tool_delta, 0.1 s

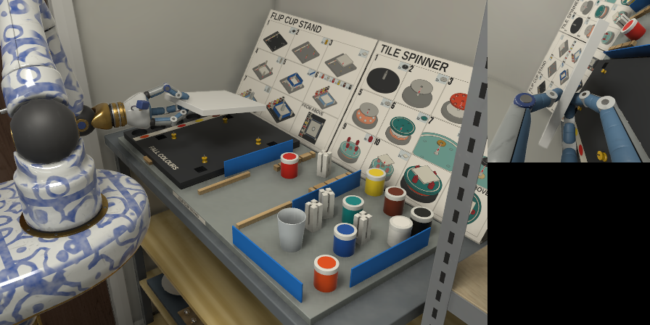R -162 490 1170, 93 2 37, -1 100 -3, 10, tips 0 -18 146, 6 7 142, -10 7 143. Base. Camera 644, -1 49 87, 100 3 0

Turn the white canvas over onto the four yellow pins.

R501500501500500500496t499526484i502484496m511480488 B500500500
